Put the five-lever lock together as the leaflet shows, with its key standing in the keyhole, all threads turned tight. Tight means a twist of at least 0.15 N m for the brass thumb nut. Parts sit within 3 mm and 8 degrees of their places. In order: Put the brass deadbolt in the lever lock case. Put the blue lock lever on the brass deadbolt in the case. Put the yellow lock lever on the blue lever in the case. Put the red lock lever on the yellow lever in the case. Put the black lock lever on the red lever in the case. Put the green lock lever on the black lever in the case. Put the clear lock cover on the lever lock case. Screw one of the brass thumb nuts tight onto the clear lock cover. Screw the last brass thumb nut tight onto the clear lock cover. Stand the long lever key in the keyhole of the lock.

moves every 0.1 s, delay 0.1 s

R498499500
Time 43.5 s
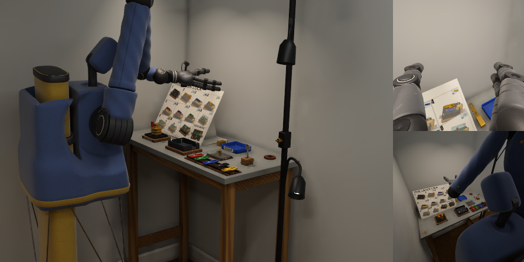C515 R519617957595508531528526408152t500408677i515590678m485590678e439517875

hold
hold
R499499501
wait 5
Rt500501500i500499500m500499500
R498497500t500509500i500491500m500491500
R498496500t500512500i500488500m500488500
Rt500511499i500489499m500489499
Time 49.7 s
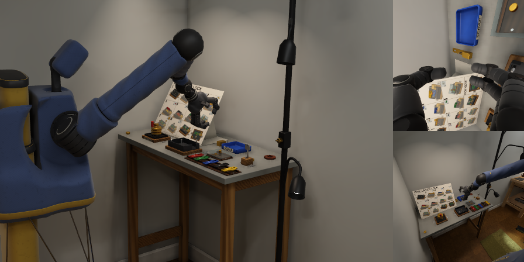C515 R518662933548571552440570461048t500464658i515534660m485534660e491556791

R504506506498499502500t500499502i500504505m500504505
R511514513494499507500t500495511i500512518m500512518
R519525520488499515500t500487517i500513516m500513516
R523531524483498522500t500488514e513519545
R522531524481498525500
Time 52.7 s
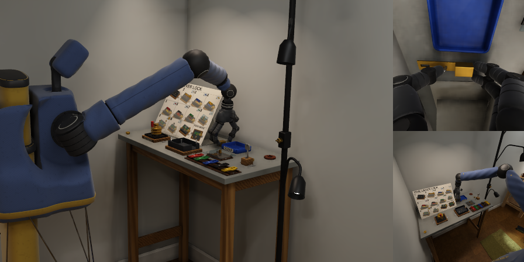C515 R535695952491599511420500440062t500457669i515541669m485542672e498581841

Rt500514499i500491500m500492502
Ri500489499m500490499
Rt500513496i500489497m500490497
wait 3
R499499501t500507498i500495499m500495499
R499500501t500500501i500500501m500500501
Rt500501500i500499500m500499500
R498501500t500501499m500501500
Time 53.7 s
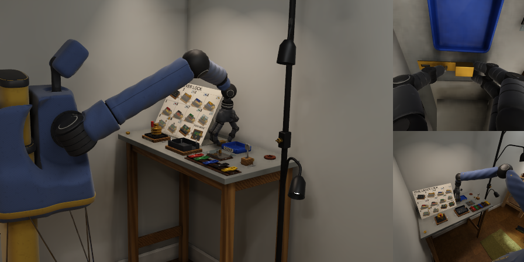C515 R535695953492599511420500440061t500458670i515541670m485541673e498581841

R498503500t500507498i500495499m500496499
Rt500512496i500491498m500492498
R499501501t500514496i500490498m500490498
R499501501i500490498
R499501500t500512497
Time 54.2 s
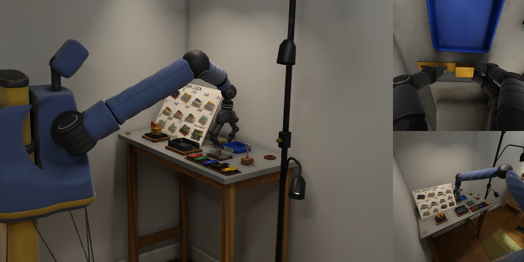C515 R535696953491599511420500440059t500459669i515541670m485541673e498581842

hold
hold
R495493498500499499500
R491484494499496499500e493488498
R484473485499488500500e488476492
R478465474498479500500
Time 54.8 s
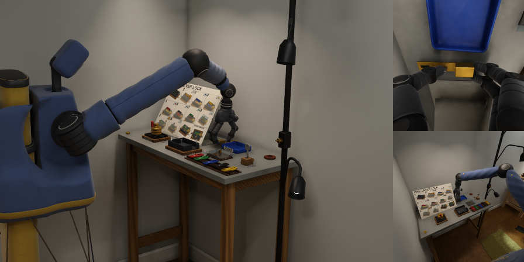C515 R533693951492599510423500437057t500460669i515541670m485538672e495575839

R477462463498470501500t500510497i500488497m500498499
R479465456497463502500m500501500
R480470453497458503500
R479473452497455504500
R472478454498455506500t500509497
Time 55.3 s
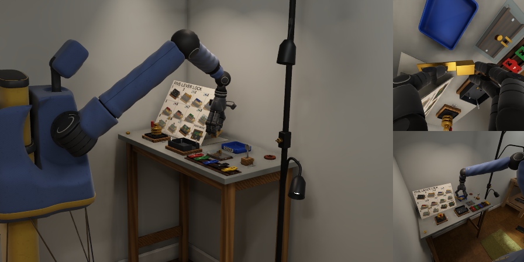C515 R522676928486599500477496403054t500461668i515542670m485535672e482553827

R463484461499457507500
R456497478499461507500e485486501
R454509497499466507500t500508498e503505510
R464519510499474507500e515520517
R477522515499482505500e520526520
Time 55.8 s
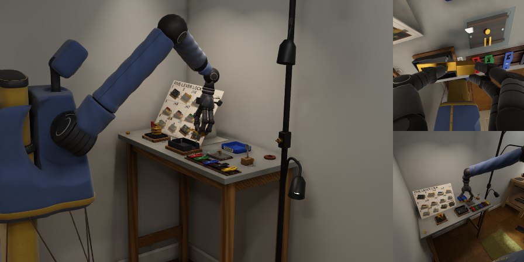C515 R501674915480597487547498412055t500461668i515542670m485535672e477548826

R487518514500490503500e518524517
R493512509500495502500e512517511
R496505504e507510507
hold
hold
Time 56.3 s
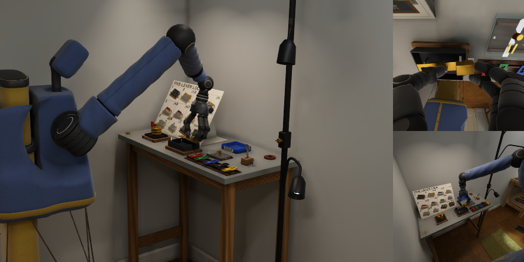C515 R497681920477596483559500419055t500461669i515542670m485535672e483555831

hold
hold
hold
R498498499499505499500
R496498497499509499500
R496498497499508499500
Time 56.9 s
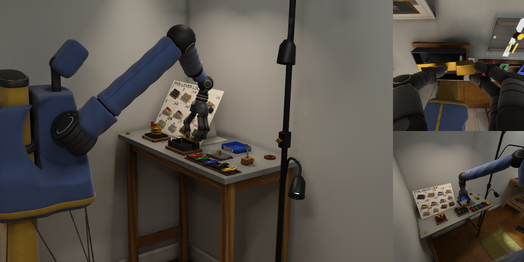C515 R496682920477596484553499415055t500461669i515542670m485535672e484556829

R498498498499505499500
hold
R498498501
hold
hold
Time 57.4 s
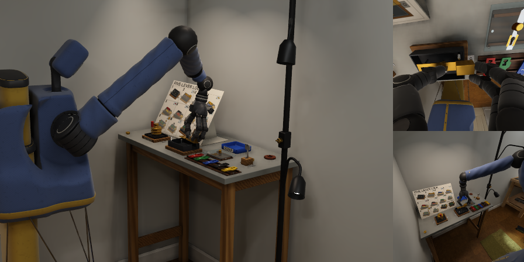C515 R496682919477596484549497413055t500461669i515542670m485535672e485556828

hold
R498498500499500500500
R497498501498499500500
R497499502498499499500
R498501502
R499503500
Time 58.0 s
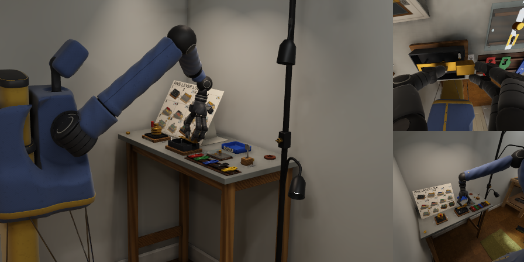C515 R495682919478596482550495414055t500461669i515542670m485535672e483556831

R499503500
R499502501
R499501501
R499501501i500487496m500501500
R499501501
